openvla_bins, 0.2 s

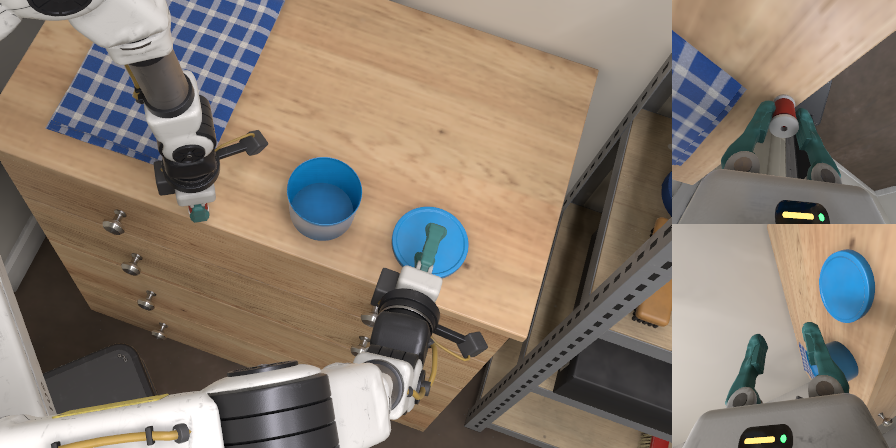R 112 31 1041, 29 -69 66, -17 65 74, 40. L -183 -30 1144, -7 40 91, 20 90 -38, 20. Camera 1078, 7 -40 -91

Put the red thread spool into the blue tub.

128 128 128 128 128 128 143 128 128 128 128 128 128 1
